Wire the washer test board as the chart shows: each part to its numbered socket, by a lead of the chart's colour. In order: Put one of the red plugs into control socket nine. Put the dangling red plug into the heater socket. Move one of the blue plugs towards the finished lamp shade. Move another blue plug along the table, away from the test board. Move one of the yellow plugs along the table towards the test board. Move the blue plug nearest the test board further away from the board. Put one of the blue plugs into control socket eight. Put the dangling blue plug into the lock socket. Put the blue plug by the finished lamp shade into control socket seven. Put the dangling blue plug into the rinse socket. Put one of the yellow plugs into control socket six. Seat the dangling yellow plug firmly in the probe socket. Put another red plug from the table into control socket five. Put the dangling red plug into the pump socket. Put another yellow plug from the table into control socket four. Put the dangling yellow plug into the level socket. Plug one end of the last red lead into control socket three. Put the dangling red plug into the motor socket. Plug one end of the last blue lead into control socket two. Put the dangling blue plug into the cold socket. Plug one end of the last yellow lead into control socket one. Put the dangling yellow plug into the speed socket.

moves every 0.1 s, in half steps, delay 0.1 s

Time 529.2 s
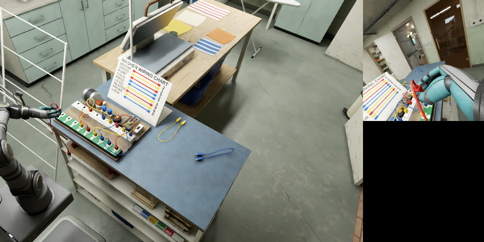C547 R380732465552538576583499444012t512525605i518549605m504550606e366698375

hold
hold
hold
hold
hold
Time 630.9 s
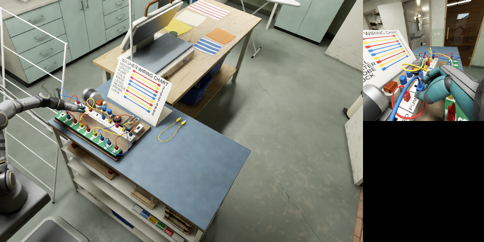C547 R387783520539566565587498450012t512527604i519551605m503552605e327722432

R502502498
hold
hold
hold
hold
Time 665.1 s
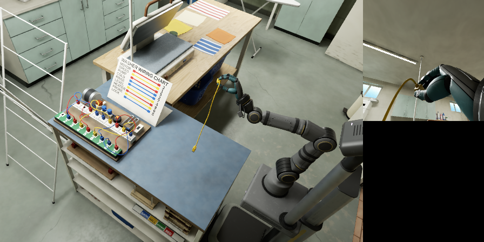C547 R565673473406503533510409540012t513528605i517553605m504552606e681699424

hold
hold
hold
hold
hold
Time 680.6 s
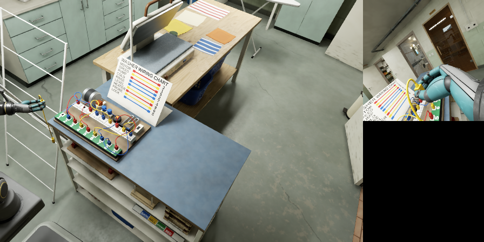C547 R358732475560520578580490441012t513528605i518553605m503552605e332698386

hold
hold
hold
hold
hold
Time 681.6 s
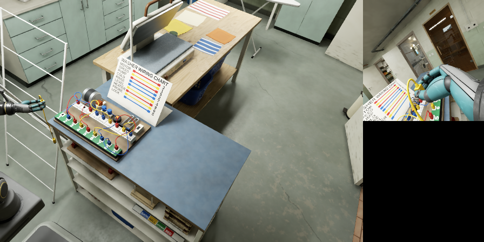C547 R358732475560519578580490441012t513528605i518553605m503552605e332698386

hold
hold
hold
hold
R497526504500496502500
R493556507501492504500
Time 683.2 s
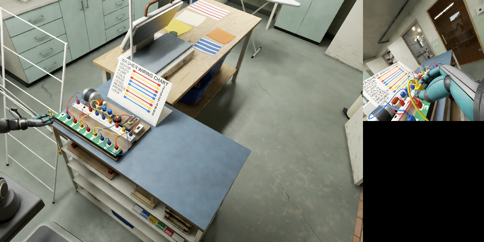C547 R356771488549521585587495451012t513528605i518553605m503552605e329709410

R512542582e490556559
R510534584
R506528585
R503526580
R497522569
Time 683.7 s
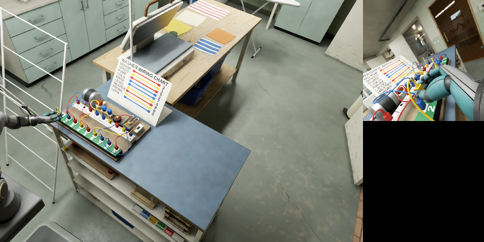C547 R359780505549521585587495451012t513528605i518553605m503552605e328721423

R491518557
R486514542
R484510531i499488496m500493497
R488506518
R494502509
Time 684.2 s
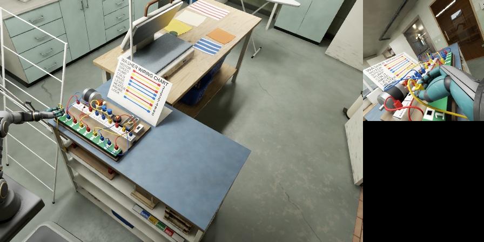C547 R357785516549521585587495451012t513528605i518553605m503552605e327730429

hold
R500500500
hold
hold
hold
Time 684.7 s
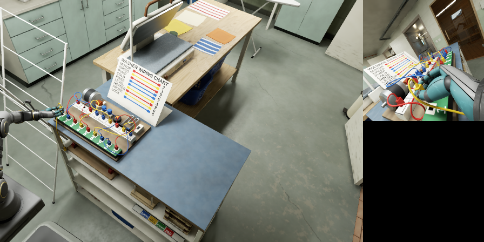C547 R355785517548521585587495452012t513528605i518553605m503552605e326732430

hold
hold
R502498498
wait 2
R500506498
R500516498500498500500
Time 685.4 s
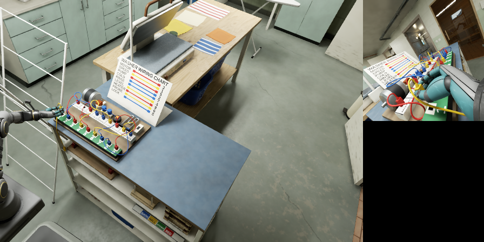C547 R355785517548521585587495452012t513528605i518553605m503552605e326732430

R498524498
R498526498500496498500
R500522498
R500518500
R502514500
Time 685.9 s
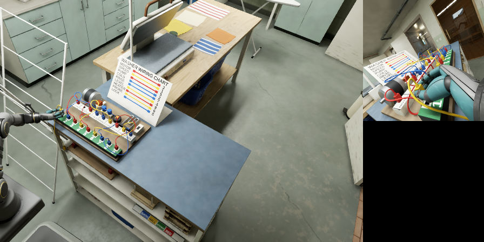C547 R355789517547520586588494453012t513528605i518553605m503552605e326734431

R502512500
R502508498
R502506498
hold
Rt501517494i500490497m501494498
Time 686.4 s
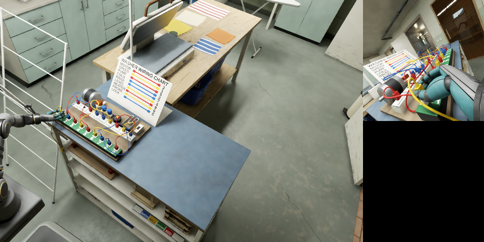C547 R355792517547520586588494453012t514528605i518553605m503552605e326735432

hold
hold
hold
Rt500514495i499491497m500494498
hold
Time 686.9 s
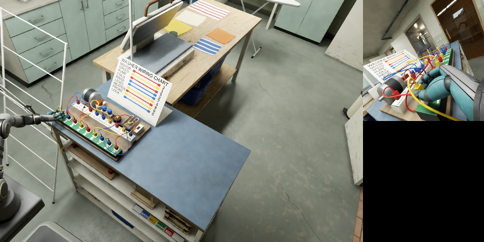C547 R355792517547520586588494453012t514528605i518553606m504552606e325735432

hold
Rm500495498
hold
hold
hold
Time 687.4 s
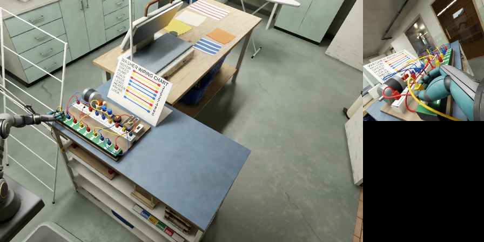C547 R355792517547520586588494453012t514528605i518553605m503552606e325735432

hold
hold
hold
hold
hold
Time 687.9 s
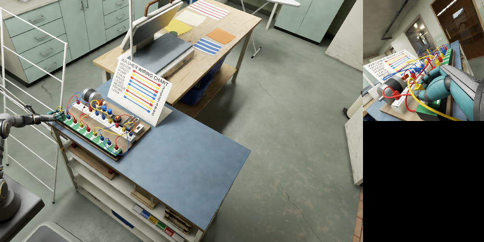C547 R355792517547520586588494453012t514528605i518553605m503552606e325735432

R500500500t500517494i499490497m500494497
R500502502t502525489i499485494m500491496
R498506502t502527488i499483493m501490496
R498510502
R498514502t503530486i500481492m501489495
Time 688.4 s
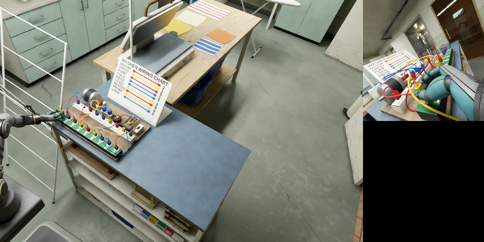C547 R355792517547520586588494453011t514529605i517553605m504552606e325736432

R498516502t503533483i500479491m500487494
R497516504t503535480i498476489m500486493
R499516504
hold
R500510502
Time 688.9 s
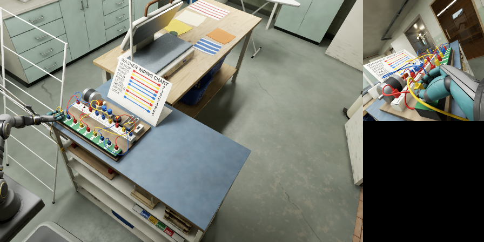C547 R354794517547520586588494453010t515529605i520553605m504552605e325738433

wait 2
R500512502
R500516502
R500518502
R499520504
hold
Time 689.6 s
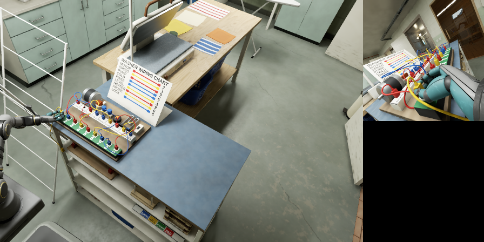C547 R354794517547519586588494453010t516530604i520553605m504552606e325738433

hold
hold
R502514502
R502512502
R504508503
R504502501
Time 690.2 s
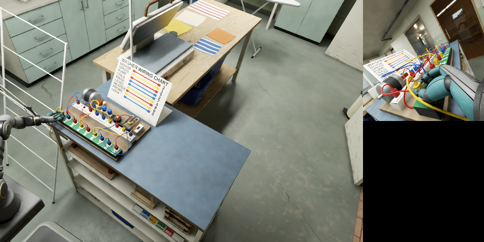C547 R354795517547519586588494453010t517530604i520553606m504552606e325739433

R504498501
hold
hold
hold
R502508500
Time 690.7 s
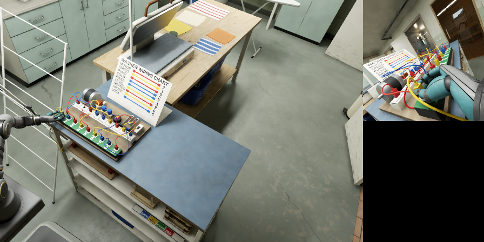C547 R354794517547520586588494453010t516530604i520553605m504552605e325738433

R502514502
R500520502
R499526504
R497526504
hold
R500516502
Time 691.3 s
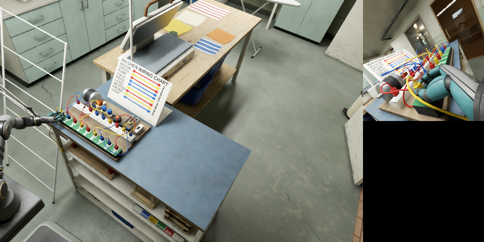C547 R354796518548519586588494453010t517530604i520553606m504552605e325739433

R502514502
R502510500
R502504500
R504496501
R504490501
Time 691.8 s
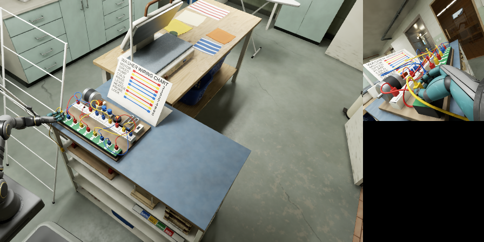C547 R354795517547519586588494453010t517530604i520553606m504552605e325739433

hold
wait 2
Rt503528487i497482493m500489496
Rt501510497i499494498m500496499
R502496498500500500500t500499500i501500500m501500500
Ri501501500m501501500
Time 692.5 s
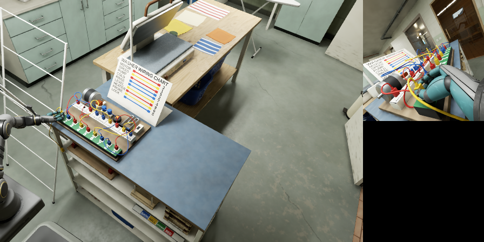C547 R354795518547520586588494453011t514529605i518553606m503553606e325738433

Rt501499500i501502500m500502500
Rt501499500i500502500m500503500
Rt501494499i500505499m500505499
Rt499490499i499508499m500507499
Rt499492500i499505500m500504500
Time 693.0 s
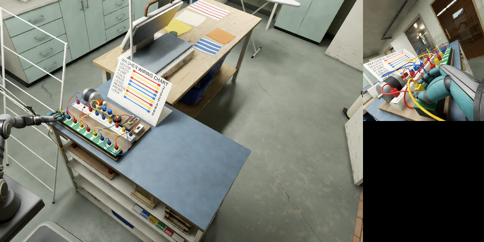C547 R354794518547520586588494453019t515525605i520557605m503557606e325737433

Rt498496500i499501500m500502500
hold
Ri499499500
R502498498500498500500
R504494493500492500500
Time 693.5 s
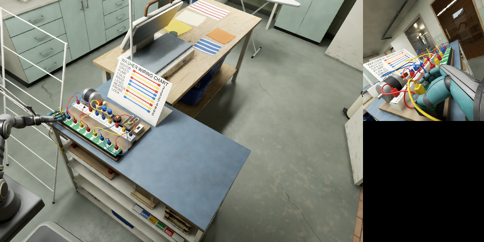C547 R354794518547521586588494453030t513518604i518561605m503561605e325737433

R503486486500482500500
R501478476500472500500
R499470465500466500500
R499462451500466500500
R500454439500470502500
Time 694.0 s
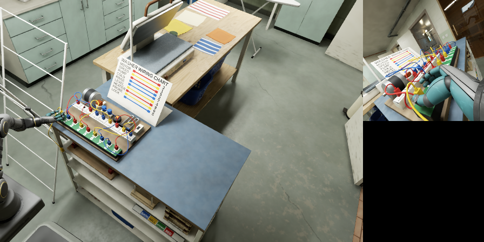C547 R354792515536520591593494465030t513518604i518561605m503561605e326730429

R500450425500476502500
R497452410500484502500
R493464393500494500500
R487482381498502500500
R482510386493508503500
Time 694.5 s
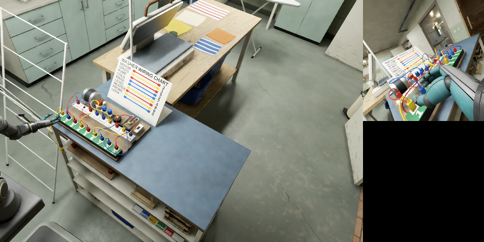C547 R352783499520521596598495481030t513518604i518561605m503561605e329713416

R475542399486512508500
R472582425479518514500
R469616449470520517500
R468640467466522518500
R466652477466522518500
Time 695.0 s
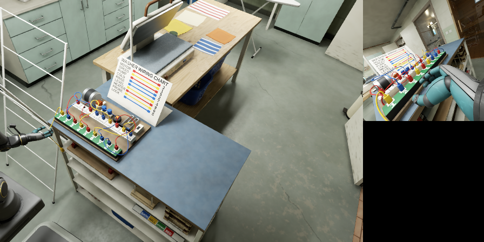C547 R347792480526531591596498473030t513518604i518561605m503561605e326711413

R464658477468522516500
R464660477473520513500
R463660472475516511500
R463658470480514508500
R463652468482512507500
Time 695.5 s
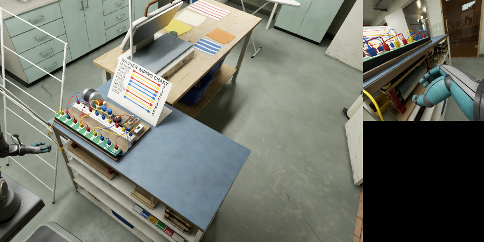C547 R340825475534552578591501460030t513518604i518561605m503561605e321730428

R465642469487510506500
R471618472489506506500
R478592475493504505500
R485562483
R490538490
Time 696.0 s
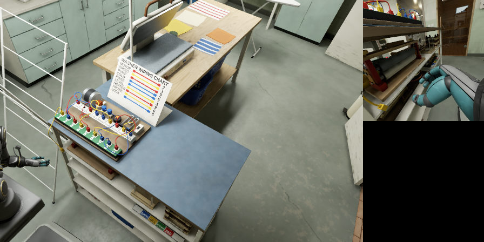C547 R334852469537560571588500453030t513518604i518561605m503561605e315753434

R495520495498500502500
hold
hold
hold
R502500500
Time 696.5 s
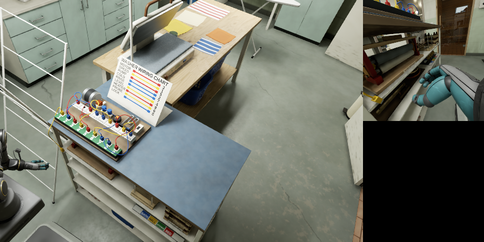C547 R332857468537562569588500453030t513518604i518561605m503561605e314757435

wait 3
B501501499
B508506495
B519515487
B529523480
B531525478
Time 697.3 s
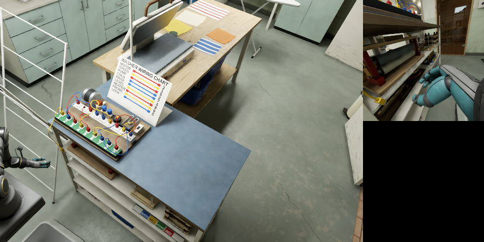C547 R334857473539561569587500451030t513518604i518561605m503561605e315757439

B524519483
B512509491
hold
hold
hold
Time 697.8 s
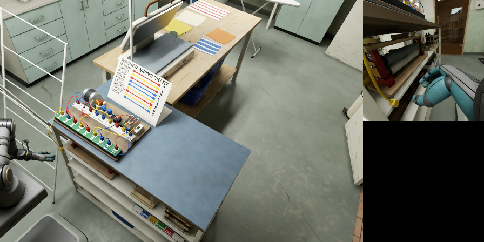C547 R337857483541562567585500448030t513518604i518561605m503561605e316757451

hold
hold
hold
R507502507495486503500
R513506517489472504500
R521510527482454507500
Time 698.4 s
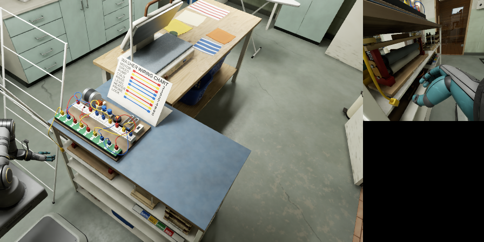C547 R337858484539563568587500450030t513518604i518561605m503561605e316757451

R525512529478444508500
R526512532474438509500
R524510531474434509500
R524510531473432505500
R525508529475430503500
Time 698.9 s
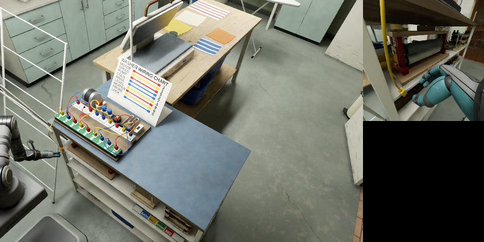C547 R340861490508575566599500488030t513518604i518561605m503561605e320751451

R525508527478428500500
R526506525480428498500
R524506525485428493500
R522504525489428492500
R520504524498426489500
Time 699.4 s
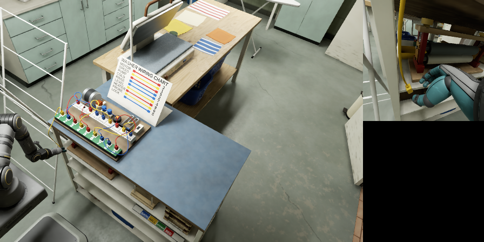C547 R344862496480584551593500537030t513518604i518561605m503561605e326747452

R518502522504426491500
R517502518510430492500
R513500515513436494500
R510498512515446497500
R507498507512456500500
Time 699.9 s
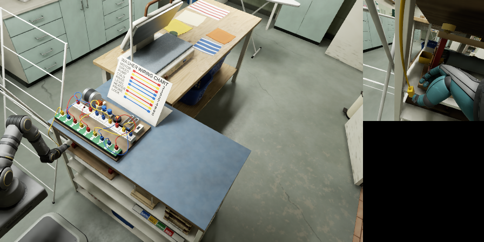C547 R347863499464584540565492576030t513518604i518561605m503561605e336750453

R507496505510470500500
R506498503506482501500
R504498503504490501500
hold
hold
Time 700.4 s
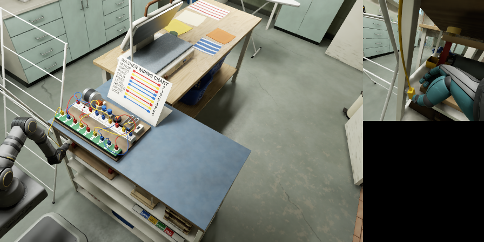C547 R347863500457582537550487586030t513518604i518561605m503561605e341753453

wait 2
R497508504498498500500
R492516509498494500500
R487526514496492499500
R487530516498492500500
R487530516498494500500
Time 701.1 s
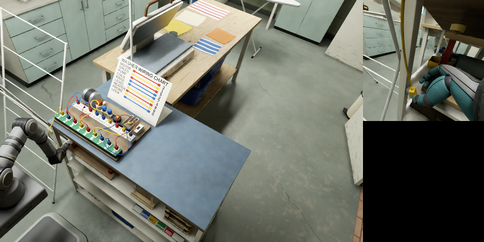C547 R346865501456583535548488587030t513518604i518561605m503561605e341755453

R487528512498496500500e487530504
R490522510e489520502
R493516507
R495510503
R498506502
